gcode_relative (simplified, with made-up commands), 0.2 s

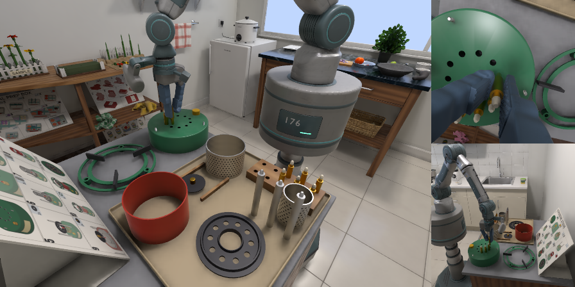R 389 -393 129, 0 2 -100, 95 -31 0, 13. Base. Camera 917 19 454, -75 -35 -56, -43 90 2

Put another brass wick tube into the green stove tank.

G91 G1 X-1.0 Y-5.4 Z-0.4 A-0.1 B0.2 C0.4 S7.5
